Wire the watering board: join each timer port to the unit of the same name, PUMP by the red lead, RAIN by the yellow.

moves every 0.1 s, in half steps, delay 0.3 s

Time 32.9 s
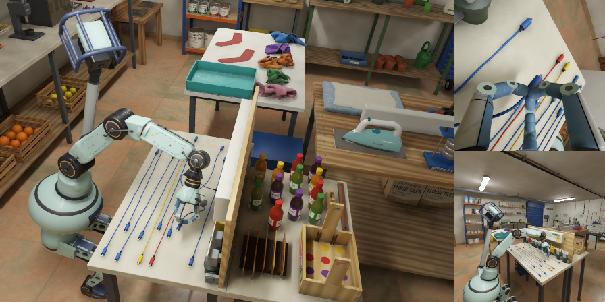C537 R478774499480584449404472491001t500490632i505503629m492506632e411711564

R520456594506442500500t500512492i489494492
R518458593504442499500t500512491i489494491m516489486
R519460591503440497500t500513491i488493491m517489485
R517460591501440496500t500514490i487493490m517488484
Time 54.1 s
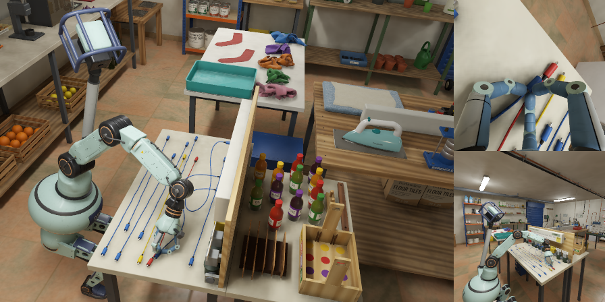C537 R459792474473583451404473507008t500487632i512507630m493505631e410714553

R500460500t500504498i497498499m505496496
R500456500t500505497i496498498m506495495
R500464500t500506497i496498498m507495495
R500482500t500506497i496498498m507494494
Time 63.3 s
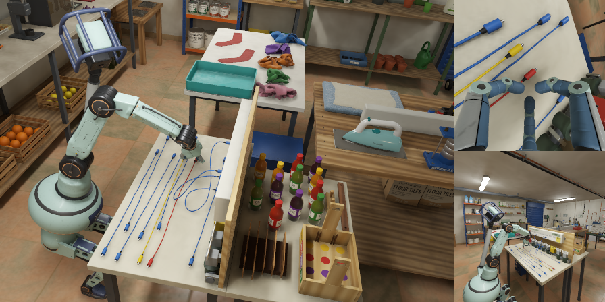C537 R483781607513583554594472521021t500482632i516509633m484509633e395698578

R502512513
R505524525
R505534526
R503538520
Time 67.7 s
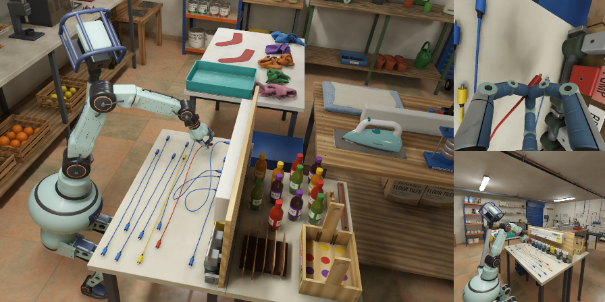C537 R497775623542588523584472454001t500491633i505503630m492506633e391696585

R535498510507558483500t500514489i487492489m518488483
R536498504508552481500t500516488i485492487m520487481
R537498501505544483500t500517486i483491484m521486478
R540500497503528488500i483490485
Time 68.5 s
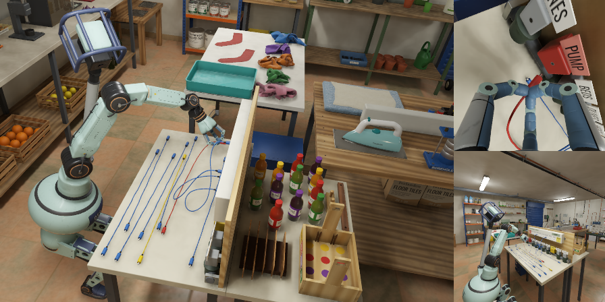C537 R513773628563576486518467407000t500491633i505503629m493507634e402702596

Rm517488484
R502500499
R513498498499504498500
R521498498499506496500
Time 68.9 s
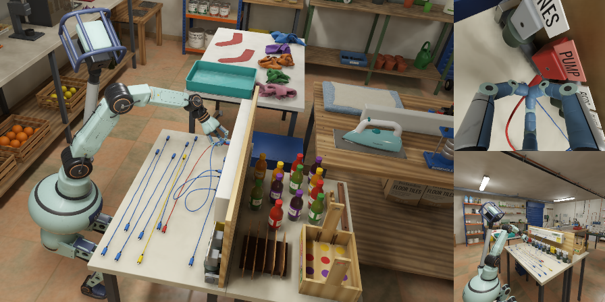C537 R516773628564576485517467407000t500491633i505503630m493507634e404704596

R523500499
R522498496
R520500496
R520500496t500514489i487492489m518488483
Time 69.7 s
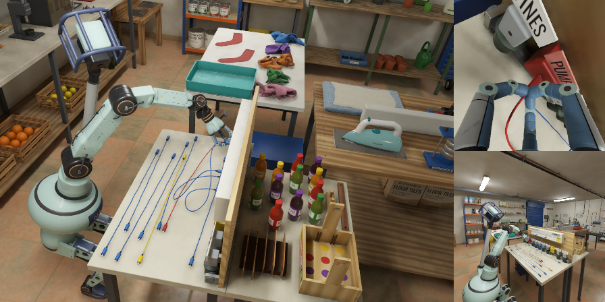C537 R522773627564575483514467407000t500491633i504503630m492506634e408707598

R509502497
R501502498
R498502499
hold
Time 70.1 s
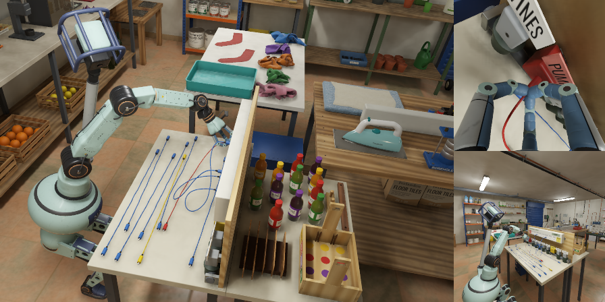C537 R523773627564575483514467407000t500490633i504502629m491506634e408708598

hold
hold
hold
hold
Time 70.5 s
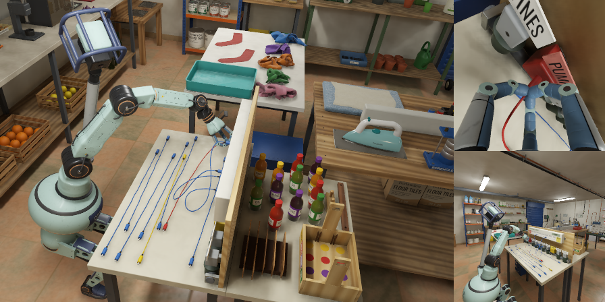C537 R523773627565574483514467407000t500491633i504503630m492506634e408707598

Ri484490484
Rt500512490i489493490m516489483
Rt500500496i501500498m503496493
Rt500492499i510506502m494502497
Rt500491500i511506503m492503499
Rm492503500
R500500500i506503502m495502501
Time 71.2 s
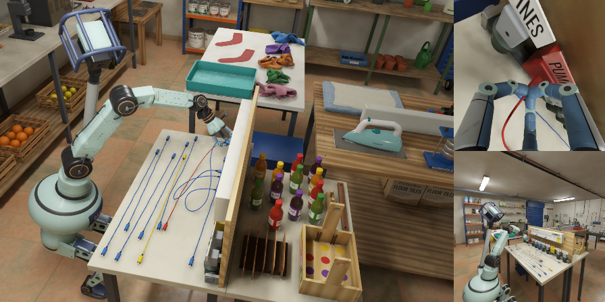C537 R523773627565574483514467407000t500491633i504503630m492506634e408707598

Rt500499500
hold
R498494499
R496486501
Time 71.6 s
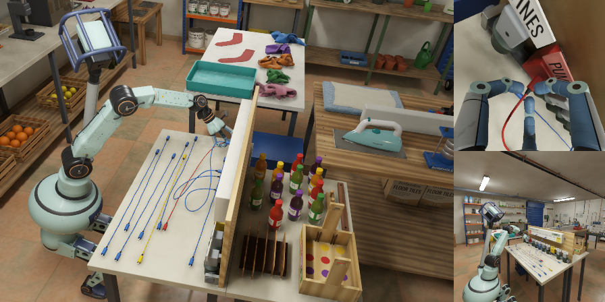C537 R523773627565574483514467407020t500482633i515509632m484509632e408707598

R493476502
R489468503
R475458505
R462448510t500506500i496498500m504498500
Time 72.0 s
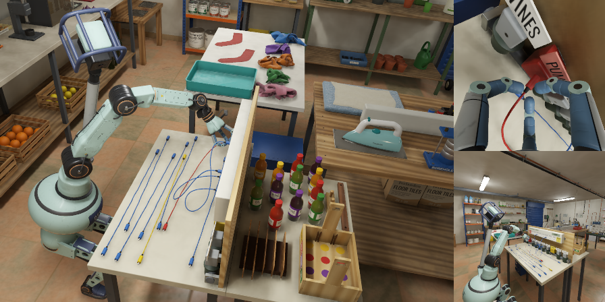C537 R522771627565574483514467407021t500482633i516509632m484509632e407706598

R443432516
R430420519i496498500m504498500
R421414514t500503500i496498500m504498500
R417414507502502501500t500502498i497498498m503498498
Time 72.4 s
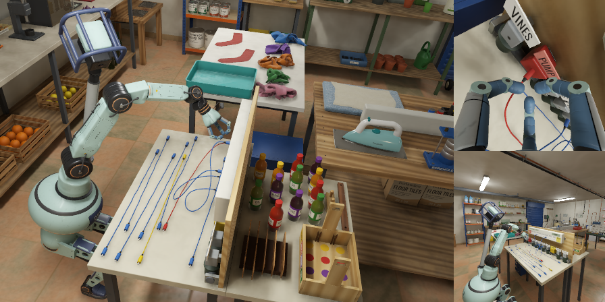C537 R517762628565574483514467407019t500483633i515509632m484509632e402703596

R412428480508510502500t500506496i491495494m508495494
R410444452513520504500t500502499i497498499m502498499
R412458432517530507500t500504498i494497497m506497497
R414468418517536507500t500499501i500500501m500501501
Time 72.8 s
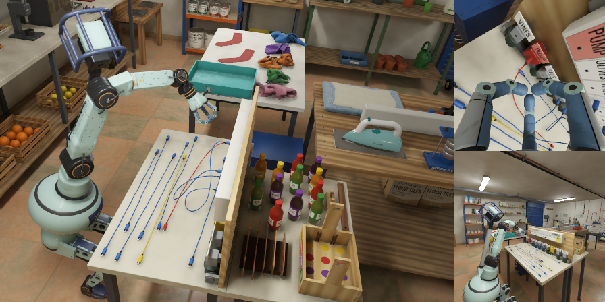C537 R500744631565574483513467406008t500488632i511506632m489506632e389695591

R418478409516542509500t500498502i503502502m498501502
R426486405514548508500
R433494401512554510500m498501502
R442500399508558509500
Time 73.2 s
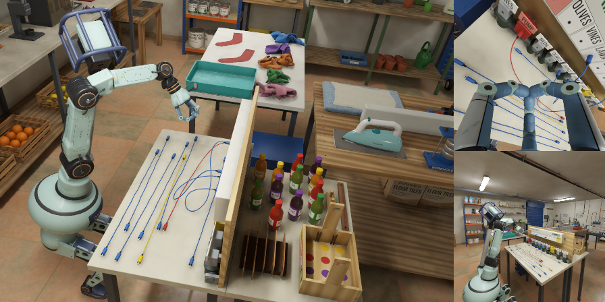C537 R481734617559578480495479402001t500491631i507504630m492504630e374690579

R452508400503558509500
R458514402501560511500
R468518405497560510500
R477522408495560511500
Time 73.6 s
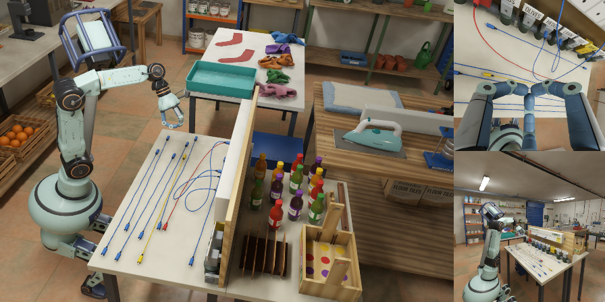C537 R464733593542584466455487412006t500489633i510506632m490505632e363689573

R483528409492560512500
R487534409490556512500
R491540403491550510500
R495546398491540510500
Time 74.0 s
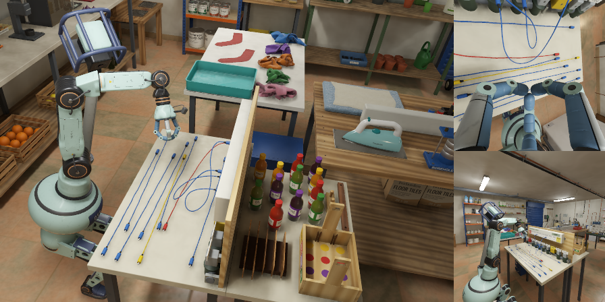C537 R457737572517586452423482439006t500489633i510506632m490505632e363689576

R500554394494522507500
R507562393
R510568395
R516572398
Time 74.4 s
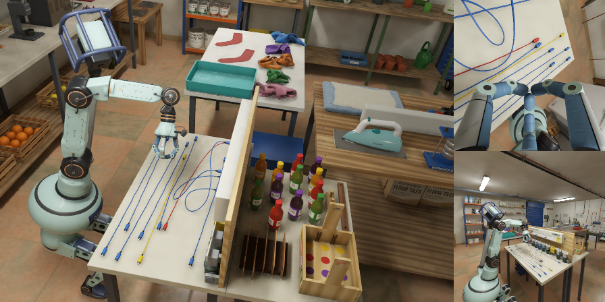C537 R454746551494583445409473469006t500489633i510506632m490505632e371690580

R523578402
R525582409t500493500i505503500m495503500
R523584423i506503500m494504500
R521580437t500494500
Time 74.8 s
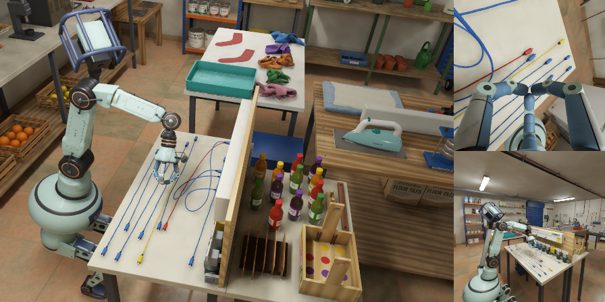C537 R456759531493583445409472470006t500489633i510506632m490505632e377691580

R514560460
R507540477
R503520490
R501508498
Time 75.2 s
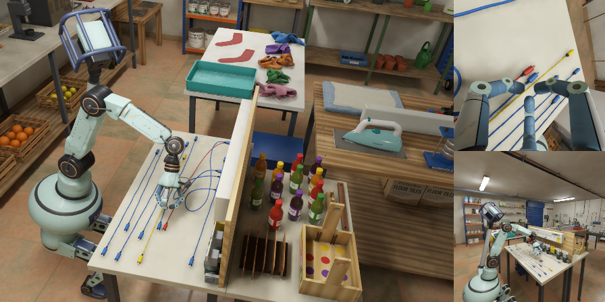C537 R461776515492583445409472470018t500483633i515508632m486508632e389695575

hold
hold
R498512487500504500500
R497526476500506500500
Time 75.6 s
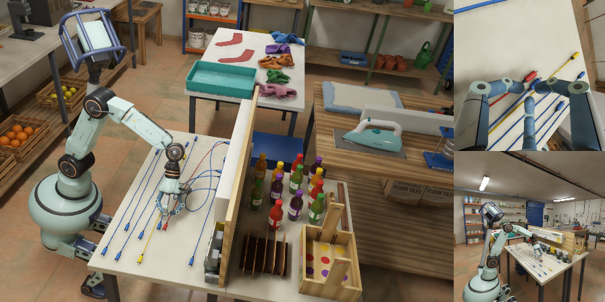C537 R462782512493583445409472470020t500482633i516509632m484509632e391697574

R497536476500506500500
R497538482500506500500
R498534491
R501526498
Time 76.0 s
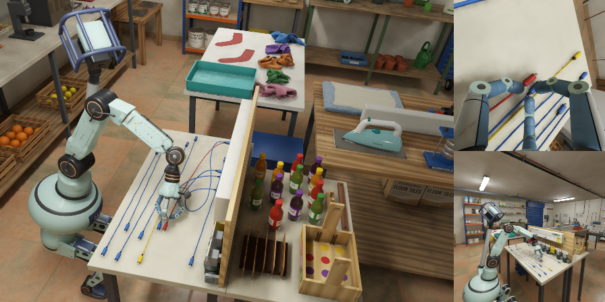C537 R462786509491583445408472472020t500482633i516509632m484509632e393698573

R500514500
hold
Rt500505500i496498500m502497501
hold
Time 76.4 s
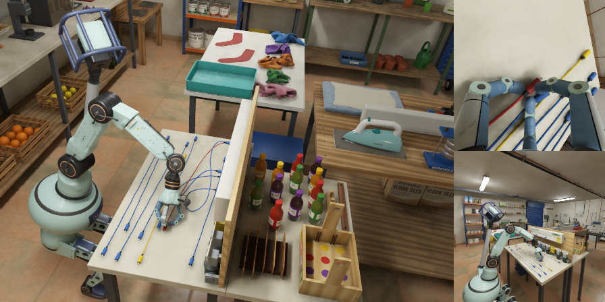C537 R461792507490583445408472474019t500482633i516509632m486510631e397700571

Rt500505500
Rt500504500i500501500m502497501
Rt500499500
Rm502497501
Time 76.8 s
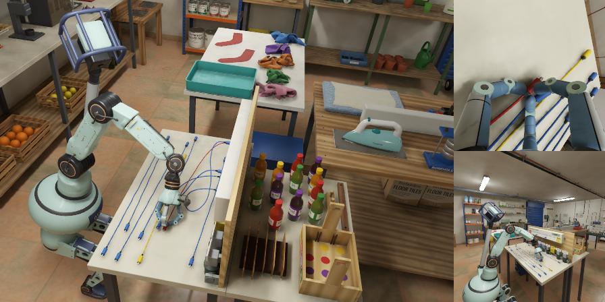C537 R461792507490583445407472474013t500487632i514508632m489508631e397700571

Rt500503497i495497497m502497498
Rt500504498m502497498
hold
Ri497498499
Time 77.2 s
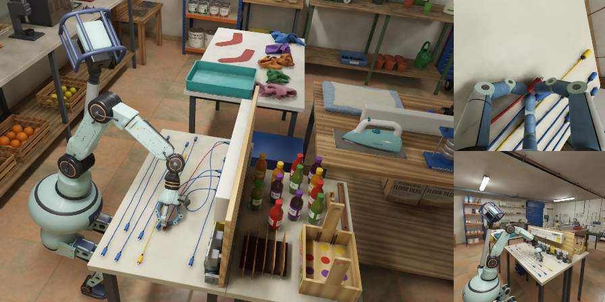C537 R461792507490583445408472474012t500487632i514509632m491507632e397700571

R501498498
R501488498
R500476500
R500466500t500504498i498499499m503497497
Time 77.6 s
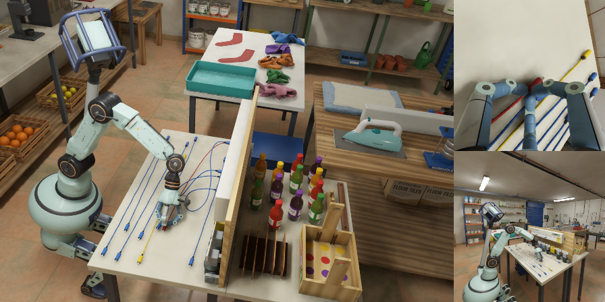C537 R461792507490583445408472474007t500489632i510506629m491507631e397700571

R500460500i497498499m504497497
R500456500t500505497i496498498m505496496
R500464500t500505497i496497498m506496496
R500484500t500505497i496498499m507495496
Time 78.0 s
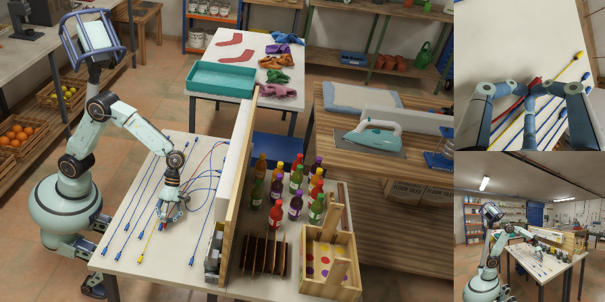C537 R461787507490583445408472474006t500489632i510506630m491506631e395699571

Rt500506497i497498499m508494495
R500500500t500507496i496498498m508494494
Rt500508495i495497497m509493493
R492490512500498500500t500508495m510492492
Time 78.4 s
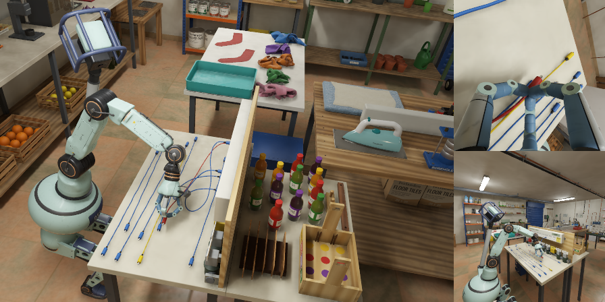C537 R461780507490583445408472474002t500491632i506504628m491507632e393698572

R478474533500494500500t500509494i494496496m511492491
R465462563501484502500
R457460589505474506500t500510493i492495494m512491489
R456460608507464504500t500511493m513490489
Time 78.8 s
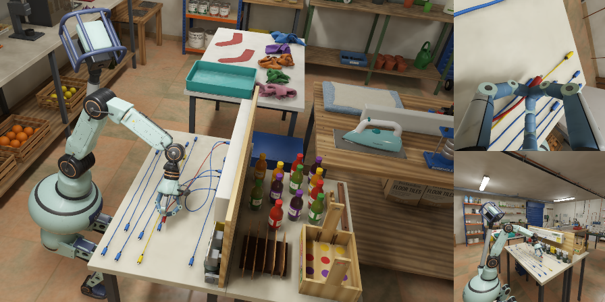C537 R460779509491583445408472473001t500491632i505504629m492507632e392697573

R461460616508458502500t500511492i491494493m514490488
R472462617506454502500t500512492i491494493
R481464620506448500500t500512491i490493492m515489486
R493464621508446500500t500513490i489493491m516488485
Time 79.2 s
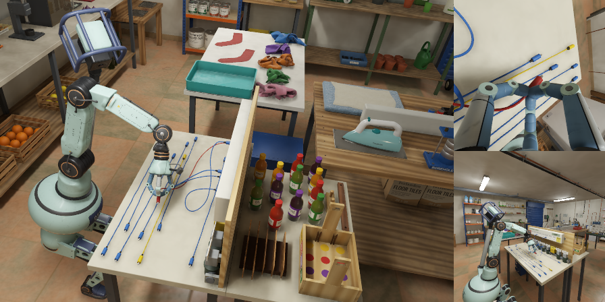C537 R451770529501584446417471453001t500492632i505504629m492507632e374690580

R503462622509444498500i488492490m517488485
R517462620507442498500t500514490m517487484
R528462617506444500500t500515489i487492489m518487483
R541464616504446499500t500515488i486491488m519487482
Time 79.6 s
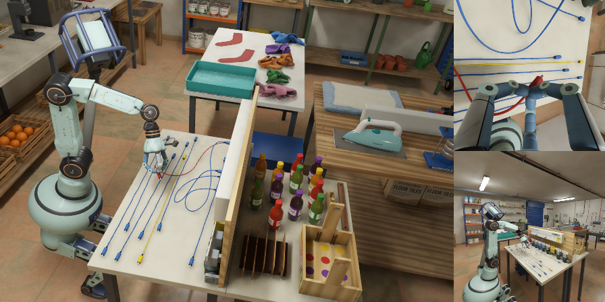C537 R448763552519586452437473427001t500492633i505504629m492507633e353688580

R551466611504450499500t500516487i486491487m519486481
R560466606502456499500i485490486m520486480
R569466604501458498500t500517486m521485479
R580468597499464498500i484490485
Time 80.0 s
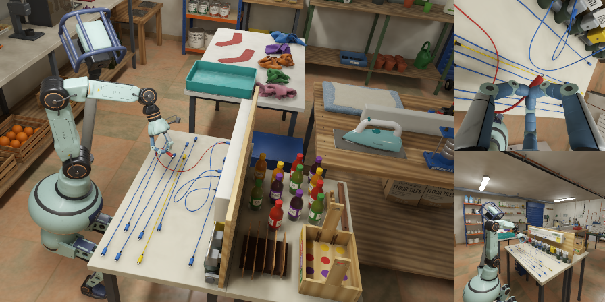C537 R454755578537586466472475407001t500492633i505504629m492507633e350688572

R586468590497470497500
R594470584497472495500
R598474577498476493500
R604474571498482491500
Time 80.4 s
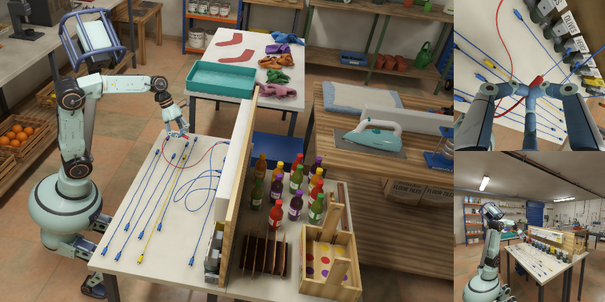C537 R471746602547586479504475403000t500492633i505504629m492507633e363689574

R611476562497486489500
R612480550498490487500
R609486534500494487500
R593490517499496489500
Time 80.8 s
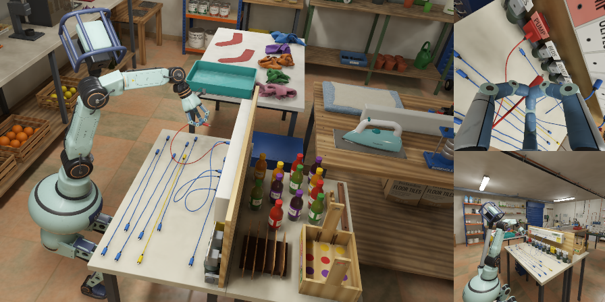C537 R493740619553583485517472406000t500492633i505504629m492507634e382692584

R570496504
R540500497
R518500497t500516487i486491487m520486480
Rt500513490i489493491m516488485
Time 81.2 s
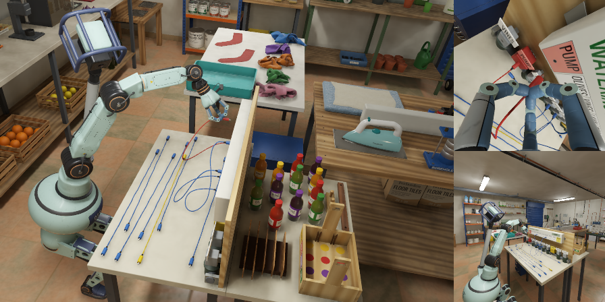C537 R513736625559580486520469407000t500492633i505504629m492507634e400701595

hold
hold
hold
hold
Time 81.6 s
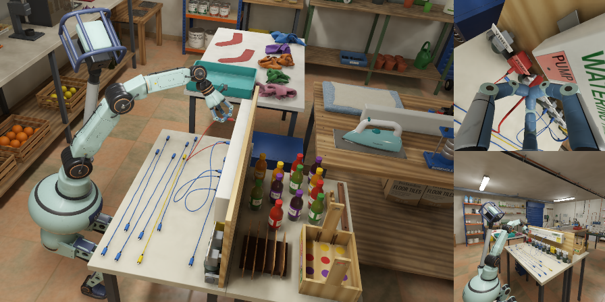C537 R518736625560579486519469407000t500492633i505504630m492507634e404704597

R511498499501502498500
R521496500499504498500
R523498501
R519500499
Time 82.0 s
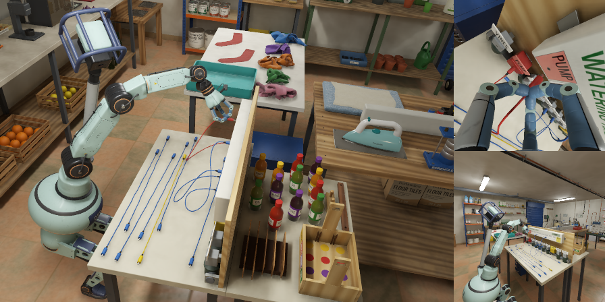C537 R518736625560579486519469407000t500492633i505504630m492507634e404704597

R516500496501500498500
R516500496t500514489i488492490m517488484
R520502496t500515488i487491488m519487482
R525502495t500517486i485490486m521486479
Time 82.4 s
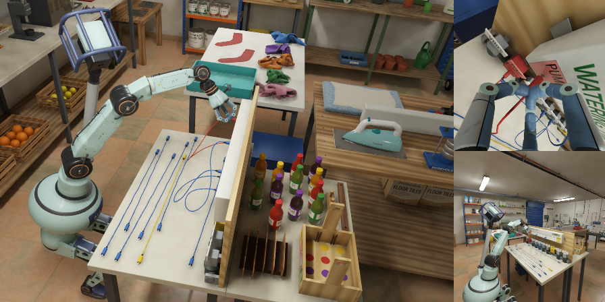C537 R522736624560578485517468407000t500492633i505504630m492507634e408707599

R525504493t500518486i484490485m522486478
R525502493
R527504493
hold
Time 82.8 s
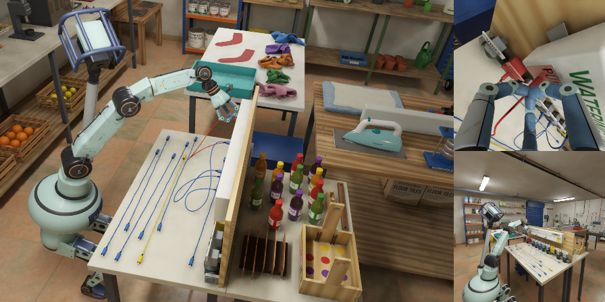C537 R524735624561578485517469407000t500492633i504503629m491506634e410710600

hold
R523504494
R512504495
R501506498
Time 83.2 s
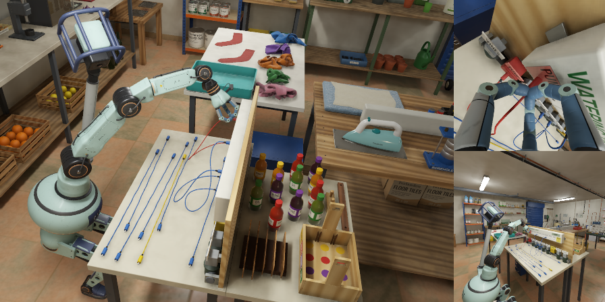C537 R525735624561578485518468407000t500491633i503503629m490506634e411710600

R499506498
hold
hold
hold
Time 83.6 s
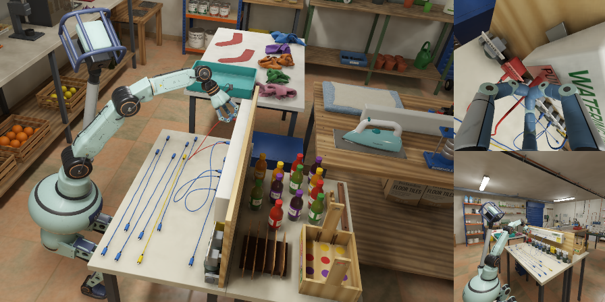C537 R524735624561578485517468407000t500491633i503503630m491506634e410709600

hold
Rt500512490i491493490m516489484
Rt500500496i502500498m504496493
Rt500491499i511505502m494501498
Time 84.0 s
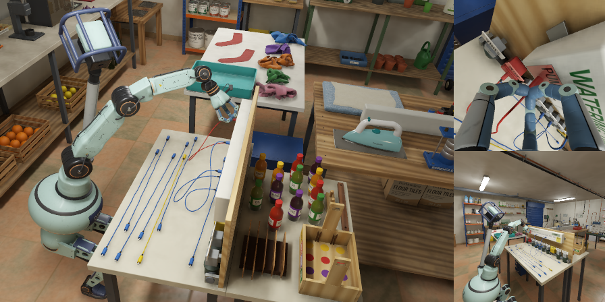C537 R524736624561578485517468407000t500492633i504504630m491507634e409708599

Rt500490500i511505503m492502499
Rt500491501i511506505m492503501
Rt500496501
Rt500499500i502501501m499501500
R500498500i502501501
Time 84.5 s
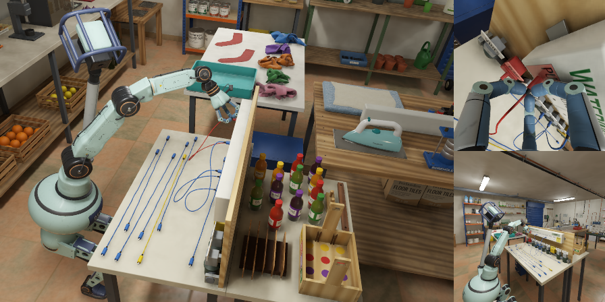C537 R524736624561578485517468407015t500484632i512507631m487508632e409709599

R500492500
R498486501
R494478500
R487472500t500498500i503502500m498501500
R465476504499498502500i502501500
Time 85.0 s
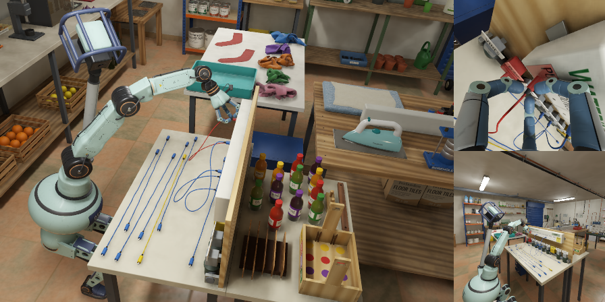C537 R524735624561578485517468407020t500481633i515509632m484509632e410709599

R441490508499492504500t500505500i495497499m504498500
R417504507496474505500i495497500m504498500
R399518503495456509500
R393530502495448509500t500504500i496497500m504498500
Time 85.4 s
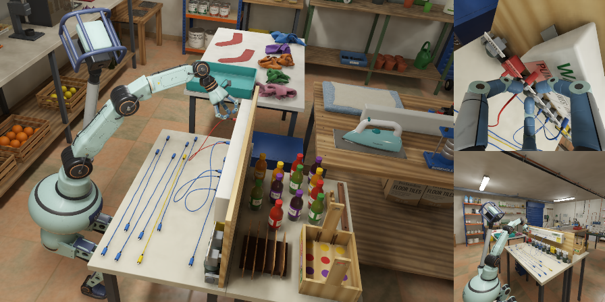C537 R522731624561578485517468407023t500481633i517510633m484509632e407707599

R396546498497448510500t500500499i499499500m501500500
R407564489499448510500t500504497i494496495m506496496
R429578479499452510500t500502500i498499500m502498500
R476590468500460508500t500505498i493496496m506496496
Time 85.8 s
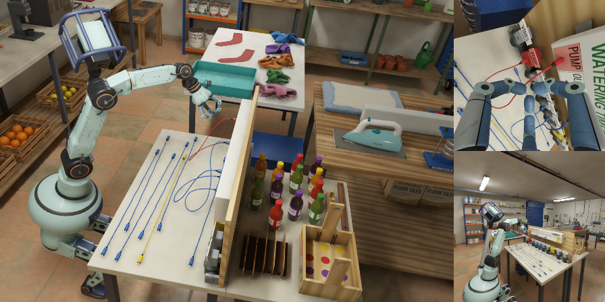C537 R500734626560580499544466417013t500486633i512507633m487508632e387694587

R523594459502466507500t500508495i489494492m511494492
R561586457506470502500t500501499i498499499m502499499
R581572459507472496500t500498502i503502503m497502503
R592566463509474492500t500497503m497502504
